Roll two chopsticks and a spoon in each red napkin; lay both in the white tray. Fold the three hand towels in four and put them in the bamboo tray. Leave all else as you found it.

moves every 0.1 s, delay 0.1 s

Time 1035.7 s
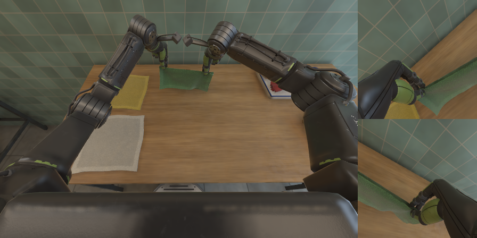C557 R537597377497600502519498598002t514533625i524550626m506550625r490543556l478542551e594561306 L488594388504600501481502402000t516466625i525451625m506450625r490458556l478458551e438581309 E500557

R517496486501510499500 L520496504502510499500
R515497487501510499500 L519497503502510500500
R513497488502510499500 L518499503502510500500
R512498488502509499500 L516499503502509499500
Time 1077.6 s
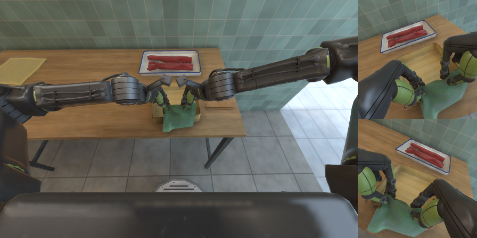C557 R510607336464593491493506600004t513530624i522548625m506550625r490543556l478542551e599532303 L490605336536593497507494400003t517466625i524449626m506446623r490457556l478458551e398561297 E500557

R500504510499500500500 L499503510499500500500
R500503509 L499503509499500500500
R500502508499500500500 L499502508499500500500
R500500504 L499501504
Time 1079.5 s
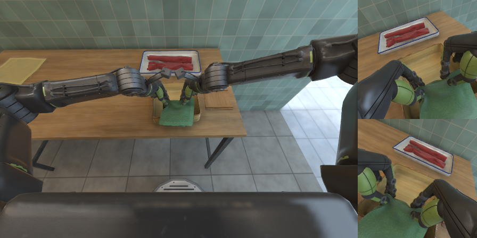C557 R509610345465593488493510599004t513530624i522548625m506550625r490543556l478542551e595533305 L489609345536593493507489401003t517466625i524449626m506446623r490457556l478458551e400562298 E500557

R500500504 L499501504
R501501504 L500501505
R501501504 L500501505
R500501504499500500500 L499501504499500500500
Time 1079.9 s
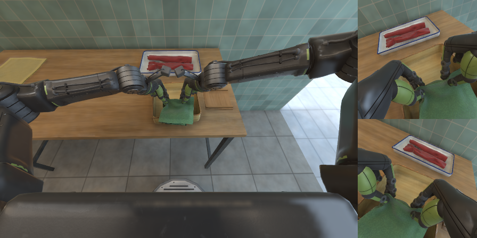C557 R509611347465593488493510599004t513530624i522548625m506550625r490543556l478542551e594533306 L489609347536593493507489401003t517466625i524449626m506446623r490457556l478458551e401562299 E500557

R500501504 L499501504
R500501505 L499500504
R500501504 L499501504
R500500504499500499500 L499501505499500500500
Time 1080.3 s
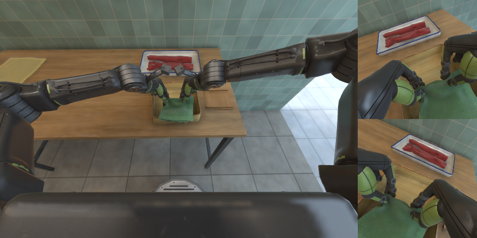C557 R509612349465593487493511599004t513530624i522548625m506550625r490543556l478542551e593534306 L489610350536593492507488401003t517466625i524449626m506446623r490457556l478458551e401562299 E500557

R500500504 L500501505
R501500504 L500500505
R501501504 L499501504
R500501504m499492496 L499501504
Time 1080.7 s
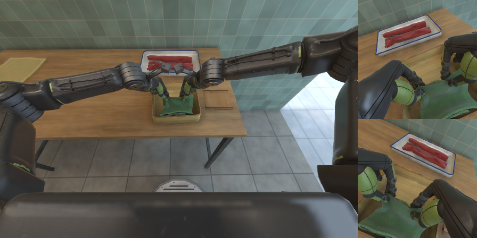C557 R509613352465593486493512599004t513530624i522548625m506550625r490543556l478542551e592534307 L489611352536593491507487401003t517466625i524449626m506446623r490457556l478458551e402563300 E500557

R500501504499500500500 L499501504
R501501505 L500501504499500500500
R501501504 L500501504e502497502
R500501504t504522493 L499500505
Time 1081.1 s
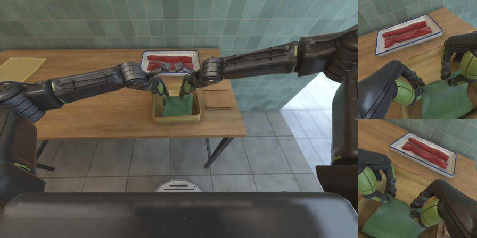C557 R509614354465593485493513599004t513530624i522548625m506550625r490543556l478542551e591535307 L489612354537593490507487401003t517466625i524449626m506446623r490457556l478458551e403563300 E500557

R500501504 L499500505500500500500
R500501504499500500500 L499501504
R500500504 L499501504
R500501504 L499501505499500500500
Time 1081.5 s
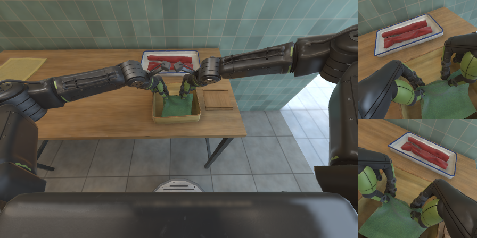C557 R508615356465592485493514599004t513530624i522548625m506550625r490543556l478542551e589536308 L488613357537592490507486401003t517466625i524449626m506447623r490457556l478458551e403563301 E500557

R501501504499500500500 L500501505
R501501504 L500501504
R500501504 L499501504
R500501504e494499502 L499501504499500500500
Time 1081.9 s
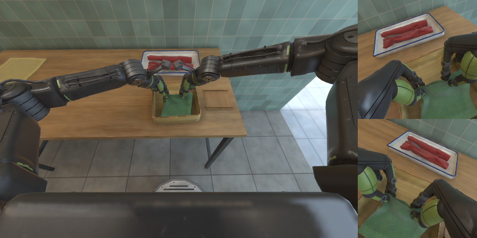C557 R508616358465592483493515599004t513530624i522548625m506550625r490543556l478542551e588536309 L488614359537592489507485401003t517466625i524449626m506447623r490457556l478458551e405563301 E500557

R500500504499500500500 L499501504
R501500504 L499501505
R501501504 L500501505
R501502504 L500501504499500500500
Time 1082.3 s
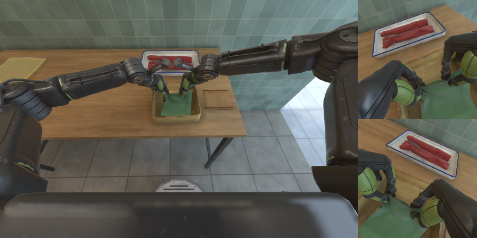C557 R508616361465592483493516598004t513530624i522548625m506550625r490543556l478542551e587536309 L488615361537592488507484402003t517466625i524449626m506447623r490457556l478458551e406564302 E500557

R500501504499500500500 L499501504
R500501504 L499501504
R500501504 L499501504
R500501503 L500501504
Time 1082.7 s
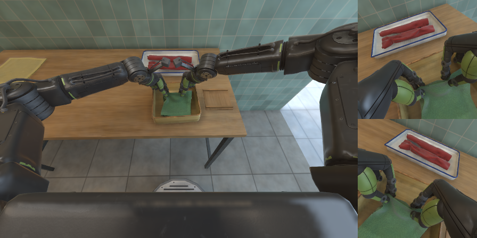C557 R508618363465592482493517598004t513530624i522548625m506550625r490543556l478542551e585537310 L488616363537592487507483402003t517466625i524449626m506447623r490457556l478458551e407564302 E500557

R501501504 L500501504
R501501504 L499502504
R500501504 L499502504
R500501504 L499501504
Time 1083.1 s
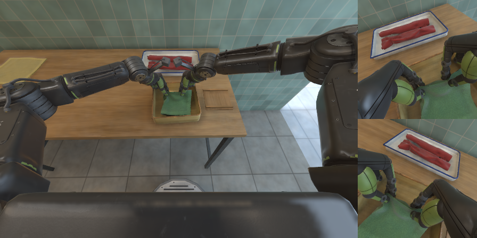C557 R508619366465592482493517598004t513530624i522548625m506550625r490543556l478542551e584539311 L488617366537592487507483402003t517466625i524449626m506447623r490457556l478458551e408565303 E500557

R500501503 L499501504
R500502503 L500502504
R501502504499500500500 L500502504
R501501504 L500502504
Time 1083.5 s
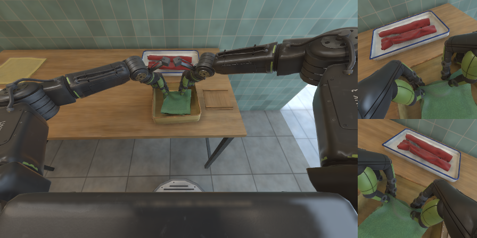C557 R508620367465592482493517598004t513530624i522548625m506550625r490543556l478542551e583540311 L488618368537592487507483402003t517466625i524449626m506447623r490457556l478458551e409565304 E500557

R500501504 L499501504
R500501503 L499501504
R500501503 L499502504
R501501503 L500502504
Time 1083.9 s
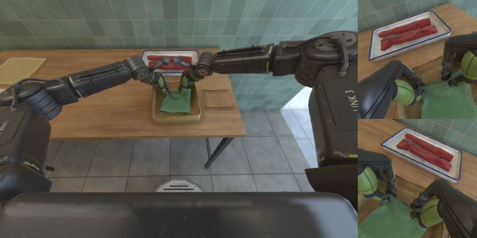C557 R508621370465592481493518598004t513530624i522548625m506550625r490543556l478542551e582541312 L488619370537592487507483402003t517466625i524449626m506447623r490457556l478458551e410566304 E500557

R501501502
L500499500
hold
hold
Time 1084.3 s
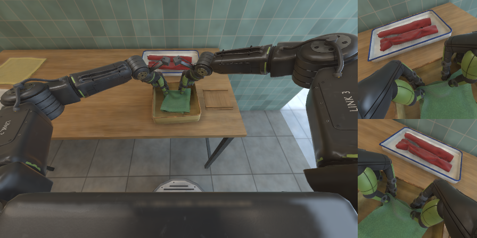C557 R508622371465592481493518598004t513530624i522548625m506550625r490543556l478542551e581543312 L488620371537592487507483402003t517466625i524449626m506447623r490457556l478458551e411566304 E500557

R501499499 L500499499
R501501499501499500500 L500501499
R501502499 L500503499
R501503499501500499500 L500504499e502500501
R501504499501500499500 L500504499501500501500e502500501
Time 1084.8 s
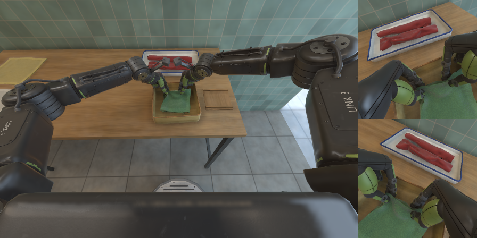C557 R508623371465592482492517598004t513530624i522548625m506550625r490543556l478542551e581543312 L488621372537592487507483402003t517466625i524449626m506447623r490457556l478458551e411567304 E500557

R500498499500500500500 L500498499500500500500e501502500
R501496499
hold
hold
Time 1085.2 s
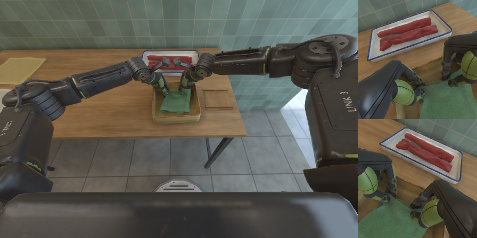C557 R508623371466592482493516598004t513530624i522548625m506550625r490543556l478542551e581543312 L488621372537592487507483402003t517466625i524449626m506447623r490457556l478458551e411567304 E500557

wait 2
Rt504521494i498490496m499493496 L499499499500500501500t500479492i497511496
Rt503513496i501499499m500501498r500498502l500499501 Lt500488496i499502499m500497501r500501502l501501502
Rt502501499i503513501m500514500r500499504l501498506 Lt499503499i500488500m500488502r500501504l501501503
Rt502494500i502520501m500519501r500498509l501498505 Lt498511500i499482500m500484502r500502508l501502507
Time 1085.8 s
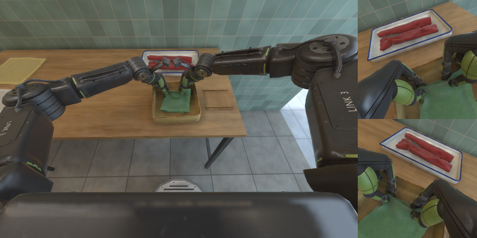C557 R508623371466592482493516598005t513530624i522549625m506551624r490543556l478541551e581543312 L488621372537592487507483402004t517466625i525449626m506446623r490457556l478458551e411567304 E500557

Rt501492501i500520500m500517501l501499506 Lt498513500i500480499m500486501r500502507
Ri499513499m500509501 Li499490499m500490501l500501504
Ri500504499m500502500r500500502 Lt500503500i500498500m500493501r500500502
Rl500500501 Ll500500501
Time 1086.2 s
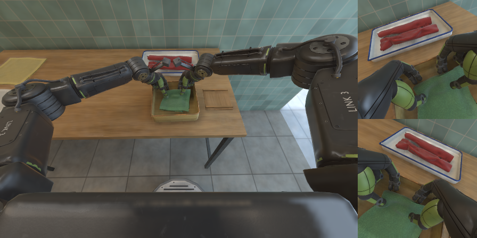C557 R508623371466592482493516598032t515524625i524571626m506571625r490541565l479539558e581543312 L487621372537592487507483402033t515477624i524428625m506429625r490460565l479461558e411567304 E500557

Ri500499500l500500501 Li500501500m500498500r500500501
Lm500500499
Lm500502500
Lt500498500i500502500m500501500
Lt501492498i499504499m500503499r500500499l500500499
Lt501487497i499507498m500506498r500500497l500500497
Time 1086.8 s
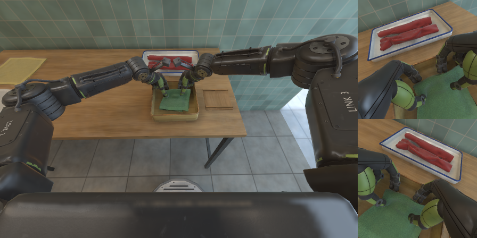C557 R508623371466592482493516598033t515523625i524570625m506571625r490541566l479539559e581543312 L487621372537592487507483402032t515476624i524431625m506427625r490460566l479461559e411567304 E500557

Lt501490498i499505499l501500497
Lt500497500i500502500m500502500r500500497
Lt499502501r500500497l501499498
Lt499503501l500500498
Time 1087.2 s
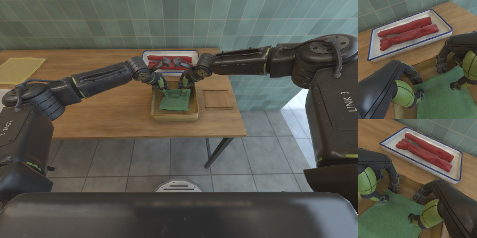C557 R508623371466592482493516598033t515523625i524570625m506571625r490541566l479539560e581543312 L487621372537592487507483402017t516466622i523436624m506432624r490460562l479461556e411567304 E500557

Lt499503501m500500501r500499498l500500498
Lt500503501i500500501l500500499
Lr500499500l500500501
Lr500500501
Lr500500502l500500502
Lr500500502l500500502
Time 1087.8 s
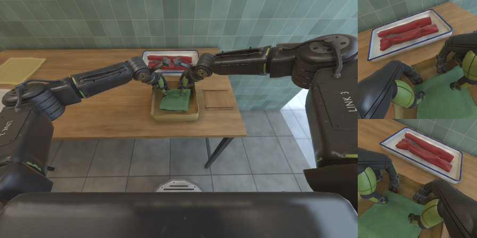C557 R508623371466592482493516598033t515523625i524570625m506571625r490541566l479539560e581543312 L487621372537592487507483402022t515470624i523436625m506432625r491459561l479460555e411567304 E500557

Lr499500502
hold
R501498499 Lr500500501l501500501
Lt500501500i501500500r500500501
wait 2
R500494498501500500500 L500494498501500500500l500500501
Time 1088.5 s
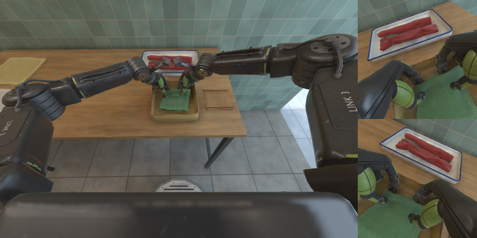C557 R508622371466592482493516598033t515523625i524570625m506571625r490541566l479539560e581543312 L487621372537592487507483402022t515471624i524436625m506432625r490459564l479460558e411567304 E500557

R500490497 L500489498
R501487497 L500486497501500500500r500500501
R501486497 L500485497501500500500t500506500i500494500m500498500r500500502l500500501
R501485497501500500500 L500485497501500500500
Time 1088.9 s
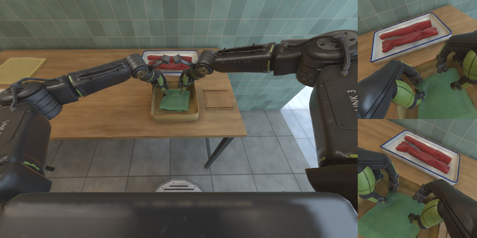C557 R508619371466592483493516598033t515523625i524570625m506570625r490541566l479539560e582541311 L487617371537592488507484401023t515471624i524435625m506432625r490459565l479460559e410565304 E500557

R501484497 L500484497501500500500r500501501
R501484495501500500500 L499484496501500500500
R501484494501500500500 L499484495502500500500
R502485495502501499500 L498484495502501501500
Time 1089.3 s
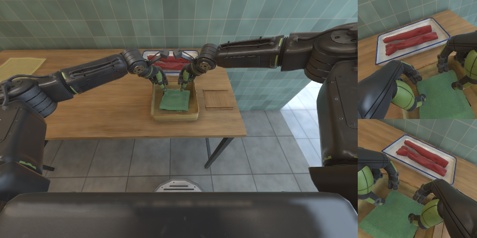C557 R508612369466593484493514599033t515523625i524570625m506570625r490541566l479539560e584537310 L487610370537592490507486401032t515477624i524430625m506430625r490460566l478460559e408563304 E500557

R503485494 L498484494
R504485494502500499500e503487496 L498485494501501501500
R504486494502500499500e503488496 L498486494502501502500
R503487493502500499500 L498487494
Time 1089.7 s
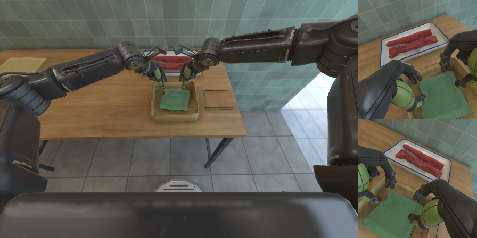C557 R510606368467594487494511599033t515523625i524570625m506570625r490541566l479539560e586532309 L486604368535593491506489401032t515477624i524430625m506430625r490460566l478460559e406560303 E500557

R503489494502500499500 L498489495501501501500e497492499
R502493496 L499493497
L500497498
hold
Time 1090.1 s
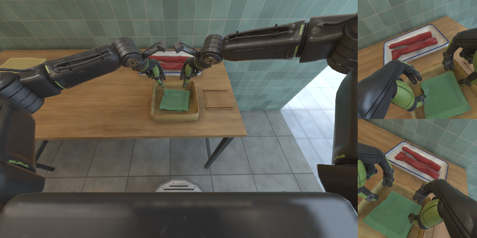C557 R510602366468594489494510599033t515523625i524570625m506570625r490541566l479539560e588529307 L485601366534594492505490401032t515477624i524430625m506430625r490460566l478460559e405557303 E500557

hold
R507499493501501497500t500495500i500506500m500506500 L496499493501500503500t500507500i500493500m500493500
R514499487502501494500t500493500i500507500m500507500 L493498487502501506500
R516498483503501494500i500506500m500506500 L492498482502502507500i500494500m500494500
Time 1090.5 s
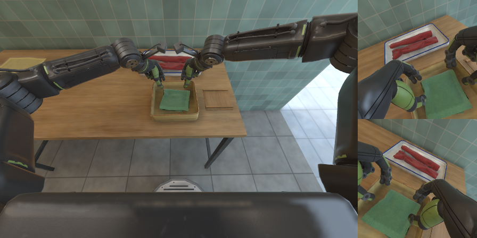C557 R512603364471595490495509599039t515520625i524574625m506574625r490541566l479539560e588528306 L484601364531595493505491401039t515480624i524426625m506426625r490460566l478460559e404557302 E500557

R517498481503501493500 L492499480502502508500
R516499479503501493500 L493499479502502508500
R515499478503501493500 L495499478502502507500t500501501
R514500477503502492500e504490494 L496499478502502507500
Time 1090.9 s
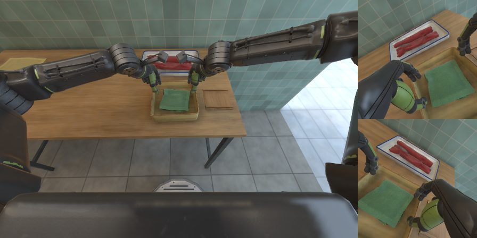C557 R520602356481598495497505600047t515516625i524578625m506578625r490541566l479539560e593525304 L480601356519598496503495400047t515484624i524422625m506422625r490460566l478460559e401555300 E500557

R512500476502502493500e502489495 L497499477502502507500e498493500
R510500475502501493500 L498500476502501507500
R509500476502500494500 L499500476502501506500
R507501477502500495500 L500501478501501505500
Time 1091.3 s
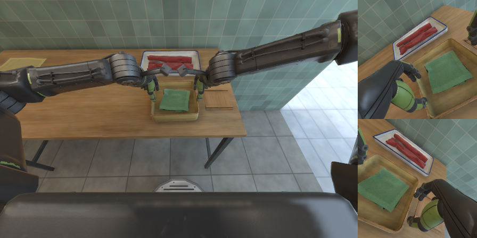C557 R525603346491600499499501600047t515516625i524578625m506578625r490541566l479539560e595521301 L478601347509600499502499400047t515484625i524422625m506422625r490460566l478460559e400553299 E500557

R506500480502501495500 L500500481501501505500
R503500487 L501500488
hold
hold
